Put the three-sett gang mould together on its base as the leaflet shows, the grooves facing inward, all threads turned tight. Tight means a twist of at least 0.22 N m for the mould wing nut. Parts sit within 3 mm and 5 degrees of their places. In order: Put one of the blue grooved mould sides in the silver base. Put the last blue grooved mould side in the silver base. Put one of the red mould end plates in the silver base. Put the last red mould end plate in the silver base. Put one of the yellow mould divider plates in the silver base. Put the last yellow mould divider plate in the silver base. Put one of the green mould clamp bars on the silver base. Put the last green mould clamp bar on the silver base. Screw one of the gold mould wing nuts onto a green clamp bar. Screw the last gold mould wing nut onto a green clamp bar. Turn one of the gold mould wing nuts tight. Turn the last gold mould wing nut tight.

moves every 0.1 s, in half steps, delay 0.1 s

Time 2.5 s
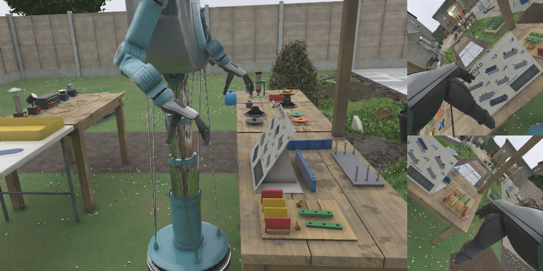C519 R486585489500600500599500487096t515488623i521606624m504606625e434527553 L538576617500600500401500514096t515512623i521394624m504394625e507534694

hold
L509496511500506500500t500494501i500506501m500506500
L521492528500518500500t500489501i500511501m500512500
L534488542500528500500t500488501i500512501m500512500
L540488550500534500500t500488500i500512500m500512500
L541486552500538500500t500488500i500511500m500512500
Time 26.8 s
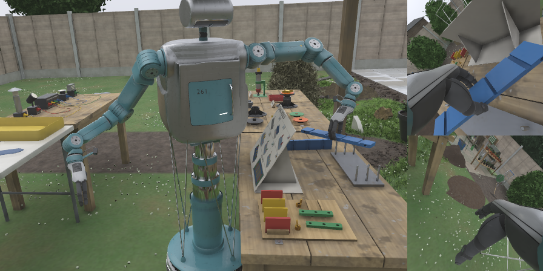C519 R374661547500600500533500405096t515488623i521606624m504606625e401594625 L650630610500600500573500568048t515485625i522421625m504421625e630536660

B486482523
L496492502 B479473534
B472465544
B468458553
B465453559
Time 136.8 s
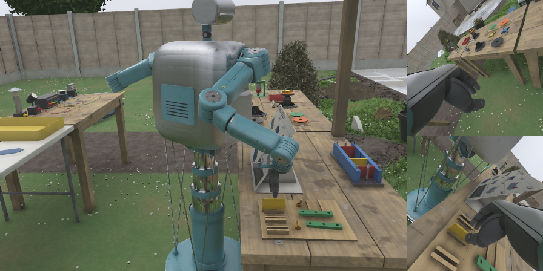C519 R558642506500600500509500600022t515528624i521565625m504565625e506565516 L453596733499600500437499422024t515473624i521434625m504434625e390566664

R500538504e512504492
R501544502e516506491
R500538500e517502488
R500524500
hold
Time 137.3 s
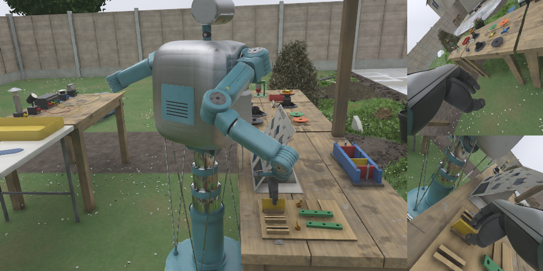C519 R558650507500600500509500600022t515528624i521565625m504565625e509566514 L453596733499600500437499422024t515473624i521434625m504434625e390566664

hold
hold
Rt500506500i500496500m500495500
hold
Ri500496500m500495500
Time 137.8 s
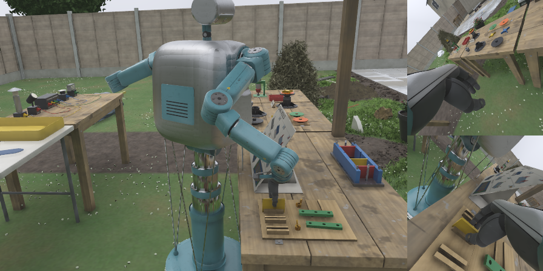C519 R558651507500600500509500600017t515531624i521564625m504563625e510566514 L453596733499600500437499422024t515473624i521434625m504434625e390566664

Rt500505500i500496500m500495500
Rt500504500i500496500m500495500
Rt500504500i500495500m500495500
Rt500504500i500495500m500494500
Rt500501500i500495500m500499500
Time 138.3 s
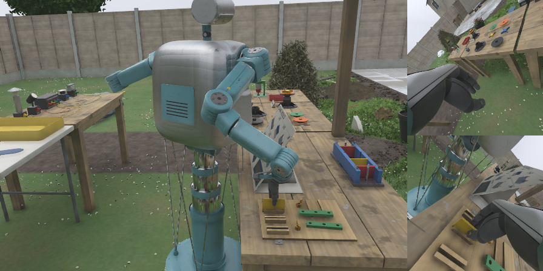C519 R558651507500600500509500600004t515537625i521557625m504556626e510566514 L453596733499600500437499422024t515473624i521434625m504434625e390566664

Rt500499500i500495500m500500499
Rt500504499i500499500m500497499
Rt501509497i499497498m500495498
Rt501513496i499496497m500495498
Rt501513496i499494497m500495498
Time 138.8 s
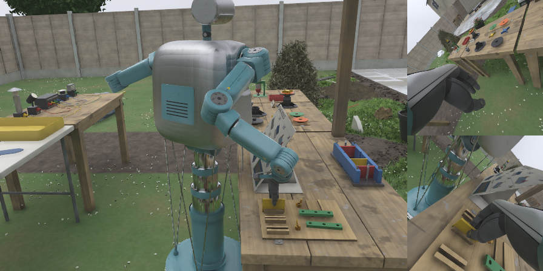C519 R558651507500600500509500600002t515537625i521555625m504554626e510566514 L453596733499600500437499422024t515473624i521434625m504434625e390566664

hold
hold
R500478500m501494497e490498507
R500452500e480496514
R506426499e476492515
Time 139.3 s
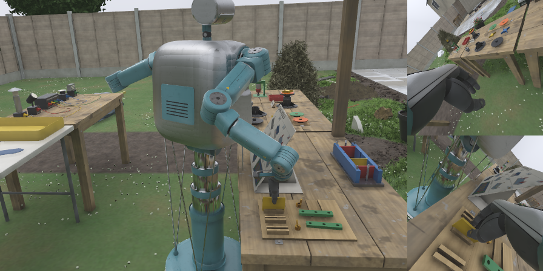C519 R558648507500600500509500600001t515538624i521555625m504555626e509566514 L453596733499600500437499422024t515473624i521434625m504434625e390566664

R516410501e483492510
R537406505e498490496
R559412508e518496483
R581428509e541514475
R597446510e565542474
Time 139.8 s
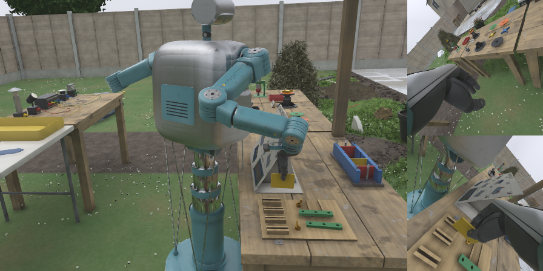C519 R567626508500600500509500600001t515538624i521555625m504554626e507564515 L453596733499600500437499422024t515473624i521434625m504434625e390566664

R607462513e581546471
R611474511e588528466
R611484513e592516466
R612490514499500498500
R613496516
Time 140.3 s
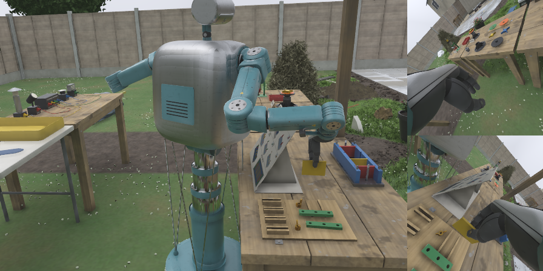C519 R596618511500600500509500600001t515538624i521555625m504554626e528572507 L453596733499600500437499422024t515473624i521434625m504434625e390566664

R612498519
R609500527
R606500535
R602500545
R600498555
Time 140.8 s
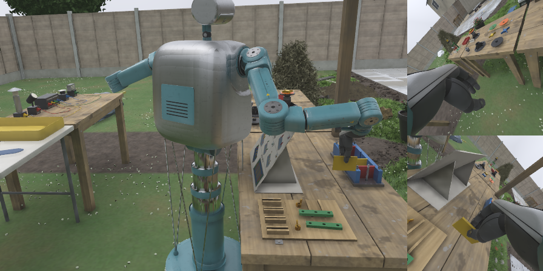C519 R625617518500600500509500600001t515538624i521555625m504554626e555573503 L453596733499600500437499422024t515473624i521434625m504434625e390566664

R592498566
R584498574
R573500583
R566500591e565492523
R556500598t500511496i500494498
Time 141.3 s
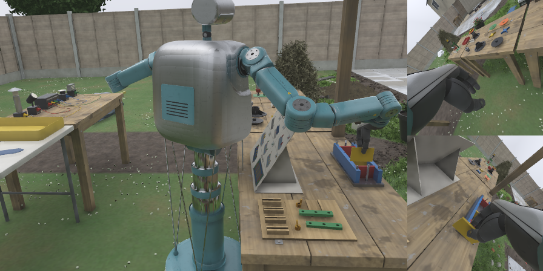C519 R647618538500600500509500600001t515538624i521555625m504554626e577573508 L453596733499600500437499422024t515473624i521434625m504434625e390566664

R549498603499500498500
R540498607
R535498609
R529500610
R529502610e555480534
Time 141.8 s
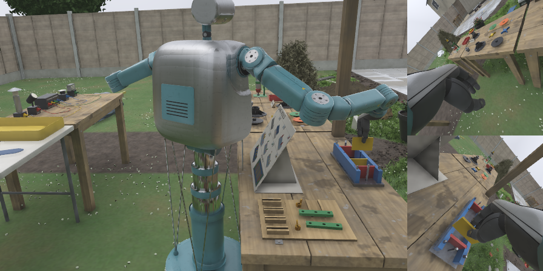C519 R659617565500600498509501600001t515538624i521555625m504554626e593571516 L453596733499600500437499422024t515473624i521434625m504434625e390566664

R528504613
R529508610
R527520606
R525536597
R519552575
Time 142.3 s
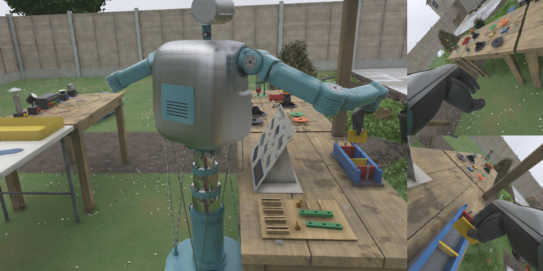C519 R666621593501600498509502600001t515538624i521555625m504554626e608566528 L453596733499600500437499422024t515473624i521434625m504434625e390566664

R511562552
R504556527
R501544511
R499524503
hold
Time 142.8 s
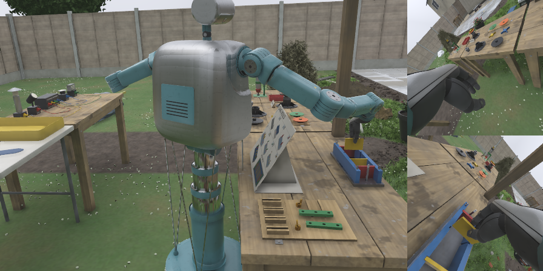C519 R668634603501600499509501600001t515538624i521555625m504554626e611575540 L453596733499600500437499422024t515473624i521434625m504434625e390566664

hold
hold
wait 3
R501504497502492499500
R500508496504486500500t499510497m500494497
R499508498504490500500
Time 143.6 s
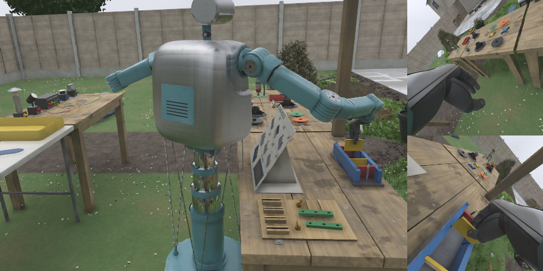C519 R668635602501600500505500600001t515538624i521555625m504554626e610576541 L453596733499600500437499422024t515473624i521434625m504434625e390566664

R500506500502496499500
R499508498
R500508500
R500510500
R500512500
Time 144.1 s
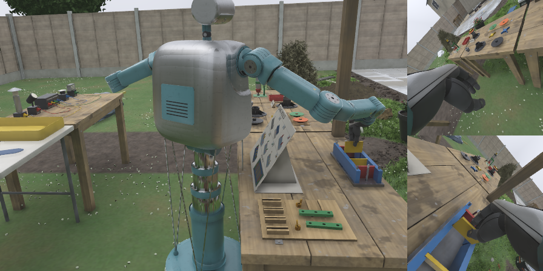C519 R668637602501600502502498600001t515538625i521555625m504554625e610577542 L453596733499600500437499422024t515473624i521434625m504434625e390566664

hold
R500502500
hold
R500500500
hold
R500508500
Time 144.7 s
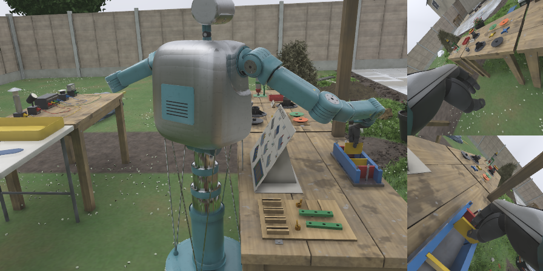C519 R668638602501600501502498600001t515538625i521555625m504554625e610578543 L453596733499600500437499422024t515473624i521434625m504434625e390566664

R500524500
R500538500
R500544500
R500540500
R500534500
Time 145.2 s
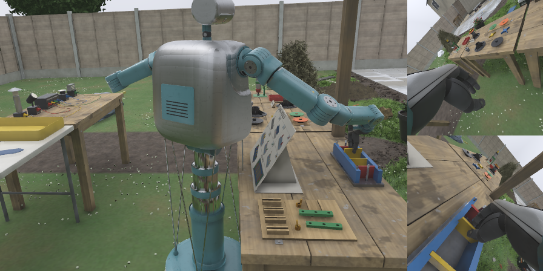C519 R668646602501600502502498600001t515538625i521555625m504554625e609581546 L453596733499600500437499422024t515473624i521434625m504434625e390566664

R500522500
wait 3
Rt500505498i500497499m500497498
Rt501500500i500499500m500499500
Rt500499500i500501500m500501500
Rt500499500i500502500m500502500
Rt500498500i500503500m500502500
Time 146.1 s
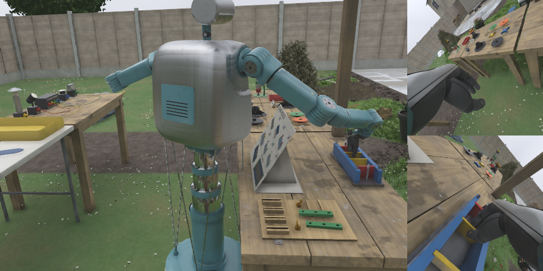C519 R668650602501600502502498600004t515536625i521556625m503555626e609583549 L453596733499600500437499422024t515473624i521434625m504434625e390566664

Rt500497500i500503500m500503500
Rt500496500i500504500m500506500
hold
Rm501503500
hold
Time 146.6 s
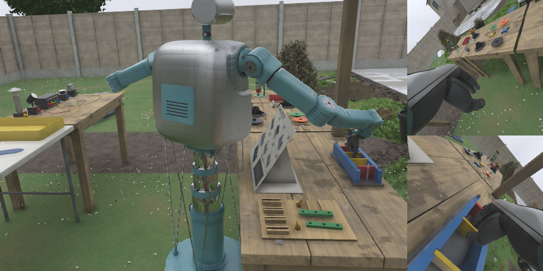C519 R668650602501600501502499600014t515532625i521561625m503561626e609583549 L453596733499600500437499422024t515473624i521434625m504434625e390566664

hold
hold
R500478500t500495500i500505500m500505500
R499454498t500490500i500510500m500510500
R498438486
R493434470500502500500
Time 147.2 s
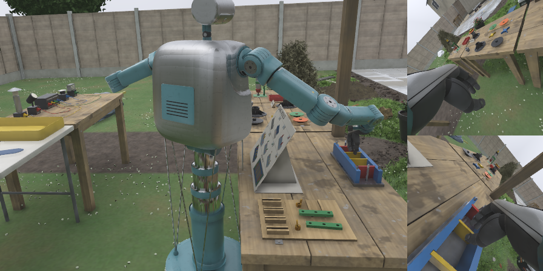C519 R668644602501600501502499600027t515526625i521568625m504568626e609581546 L453596733499600500437499422024t515473624i521434625m504434625e390566664

R484444441
R477460416501502502500
R474476400501502502500
R471488394
R470498393498502501500
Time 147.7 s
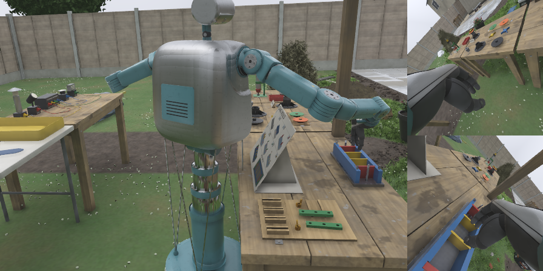C519 R663632583502600502504498600034t515522625i521571625m504571626e604572528 L453596733499600500437500422024t515473624i521434625m504434625e390566663

R470502391498504501500
R466502392499504503500
R462502394499504503500
R455502397498504501500e441498459
R450502400
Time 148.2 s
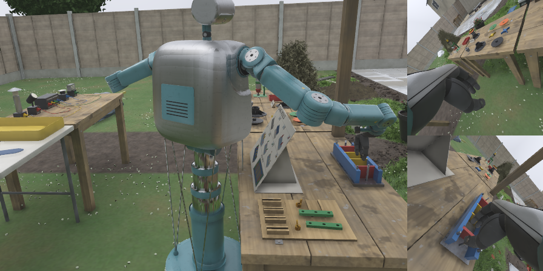C519 R655632554501600502507498600034t515522625i521571625m504571626e590571514 L453596733499600500437500422024t515473624i521434625m504434625e390566663

R442500403498504501500
R436500408
R430502414498504501500
R425502418e424508482
R421500424498502501500e420520493
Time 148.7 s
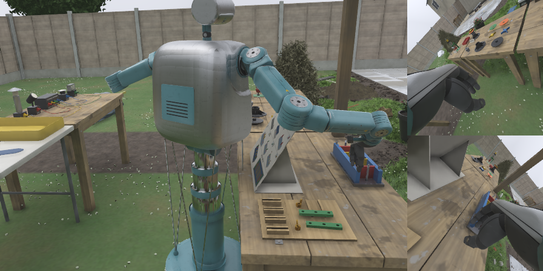C519 R638632530501600501511499599034t515522625i521571625m504571626e572571505 L453596733499600500437500422024t515473624i521434625m504434625e390566664

R415500429499504503500e419528502
R410502433e420528508
R407502437501504502500e421514505
R406504440
R409508441498502501500e431502508
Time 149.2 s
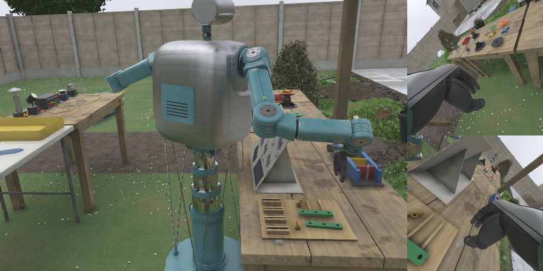C519 R615632511501600501514499599034t515522625i521571625m504571626e550576505 L453596733499600500437500422024t515473624i521434625m504434625e390566664

R412520443498502501500e441512516
R417534448e453512517
R435550459501502502500
R459558473
R481554487498502501500
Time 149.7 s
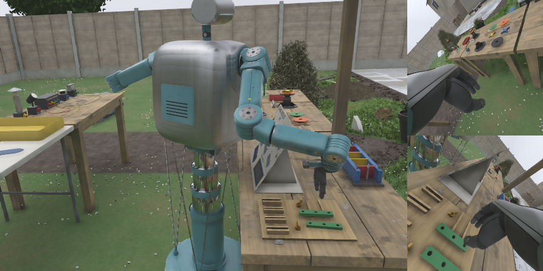C519 R594641498500600501515499599034t515522625i521571625m504571626e536578508 L452596733499600500437500422024t515473624i521434625m504434625e390566664

R494540496
R498522501
hold
R502500499
hold
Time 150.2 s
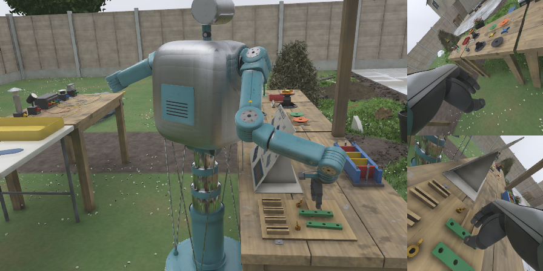C519 R593648497500600500516500599034t515522625i521571625m504571626e537581509 L453596733499600500437499422024t515473624i521434625m504434625e390566664

hold
hold
R501522502
R499542503
R499550503
R500542500
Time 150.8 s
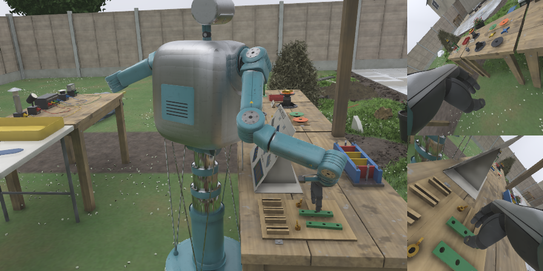C519 R593652497500600500516500599034t515522625i521571625m504571626e538582510 L453596733499600500437499422024t515473624i521434625m504434625e390566664

R500526500
hold
hold
hold
Rt500506500i500495500m500494500
hold
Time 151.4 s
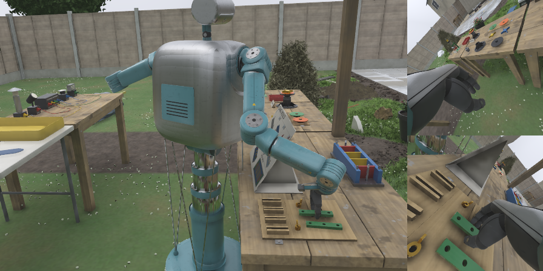C519 R593658497500600500516500599034t515522625i521571625m504571626e541584511 L453596733499600500437499422024t515473624i521434625m504434625e390566664

R500500500t500506500i500495500m500494500
Rt500505500i500494500m500494500
Rt500505500i500494500m500494500
Rt500500499i500494500m500500499
Rt500506498i500497498m500498498
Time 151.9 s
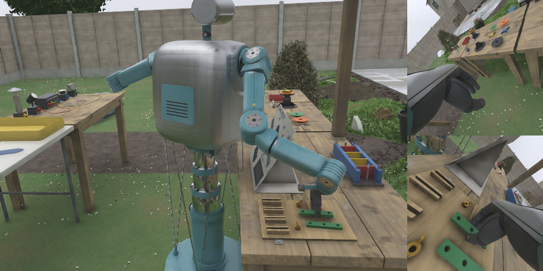C519 R593658498500600500516500599021t515528625i521564626m504564626e541584511 L453596733499600500437499422024t515473624i521434625m504434625e390566664

Rt501512497i500495498m500497498
Rt502516496i500493497m500495498
Ri500492498
Rt501511497i500493498m500495499
Rt500509497i500494498m500496499
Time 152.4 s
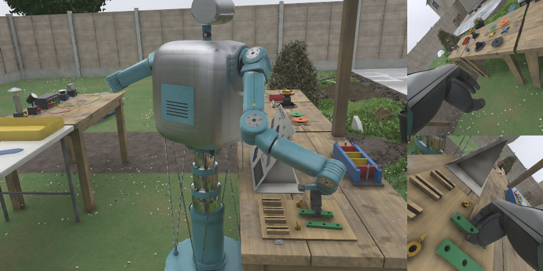C519 R593658497500600500516500599019t515530624i521564625m504564625e541584511 L453596733499600500437499422024t515473624i521434625m504434625e390566664

hold
hold
hold
R500476500
R503450501
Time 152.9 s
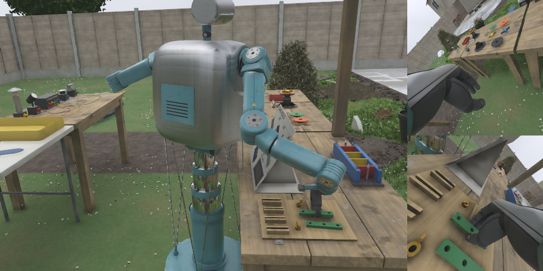C519 R593658498500600500516500599019t515529624i521564625m504564625e541585511 L453596733499600500437499422024t515473624i521434625m504434625e390566664

R512426503500498500500
R527412505
R551412510500496500500t501512497i499493498
R575422514t501513497m500495498
R594442518t501514496i499492498
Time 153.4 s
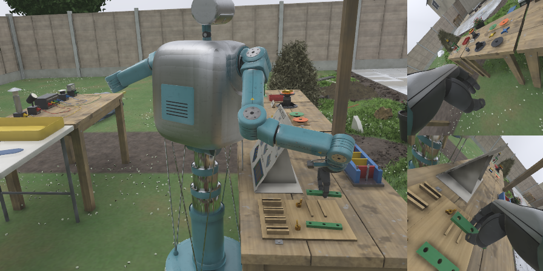C519 R601637499500600499514501599019t515529624i521564625m504564625e539578507 L452596733499600500437500422024t515473624i521434625m504434625e390566664

R604460520501498502500
R608476525500496500500
R611486531500496500500
R607490541
R602490550500496500500
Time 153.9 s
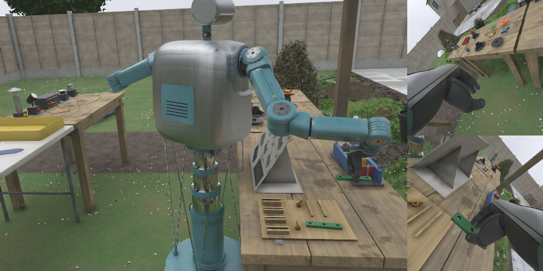C519 R628629506499600500512500599019t515530624i521564625m504564625e562575505 L453596733499600500437499422024t515473624i521434625m504434625e390566664

R593488563499496498500
R585488575499496498500
R573488587
R563488594500498500500
R553490601e541498523
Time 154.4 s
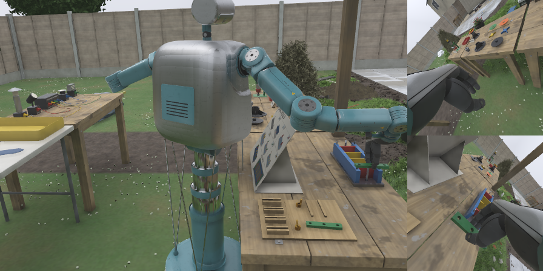C519 R651626525499600499509501600019t515530624i521564625m504564625e583574511 L453596733499600500437499422024t515473624i521434625m504434625e390566664

R546494604499496498500
R542502606
R541514600502498499500
R531536578
R522550552502498499500
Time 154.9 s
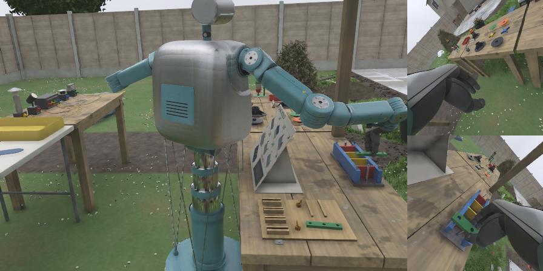C519 R663627552499600499506501600019t515530624i521564625m504564625e594574519 L453596733499600500437499422024t515473624i521434625m504434625e390566664

R510552526
R502542510
R498526501
Rt500509498i500494498m501496499
hold
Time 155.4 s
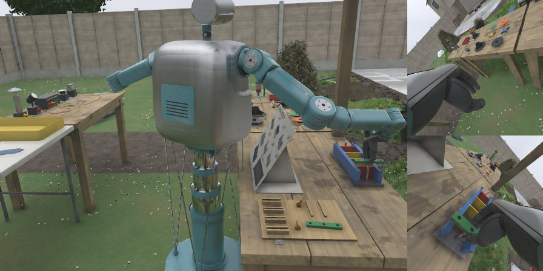C519 R664638557500600499505501600019t515530624i521564625m504564625e598578526 L453596733499600500437499422024t515473624i521434625m504434625e390566664

hold
hold
hold
hold
R500504500500502496500
R500508500500504491500
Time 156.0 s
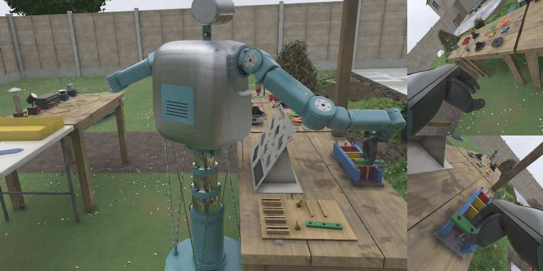C519 R664638557500600499506501600019t515529624i521563625m505564626e598578525 L453596733499600500437499422024t515473624i521434625m504434625e390566664

R500508500
R500508500
R500508500
R500508500
R500510500
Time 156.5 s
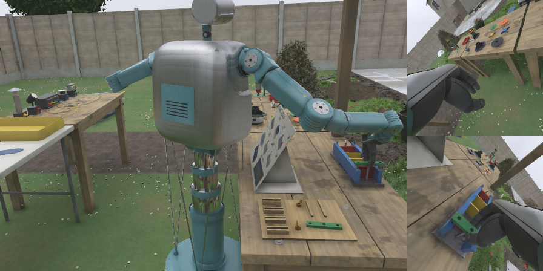C519 R664640557504600499507500600019t515529624i521563625m505564626e596580525 L453596733499600500437499422024t515473624i521434625m504434625e390566664

R500512500
R500514500
R500514500
R500514500t501512497i500493498
R500512500t501513496m500495498
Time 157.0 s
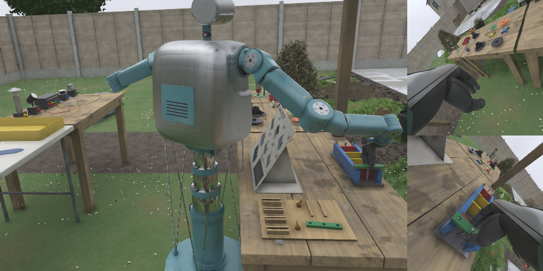C519 R664644557504600499507500600019t515529624i521563625m505564626e596581526 L453596733499600500437499422024t515473624i521434625m504434625e390566664

R500508500t501514496i500492498
hold
hold
Rt501510498i499494499m500496499
Rt500503499i500498499m500499499
Rt500499500i500501500m500501500
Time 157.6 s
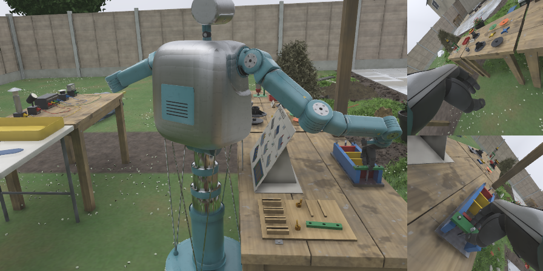C519 R665645557504600499507500600019t515529624i521563625m504563626e596582527 L453596733499600500437499422024t515473624i521434625m504434625e390566664

Rt500499500i500502500
Rt500499500i500502500m500502500
Rt500498500i500503500m500503500
Rt500496500i500504500m500504500
hold
Rt500498500m500503500
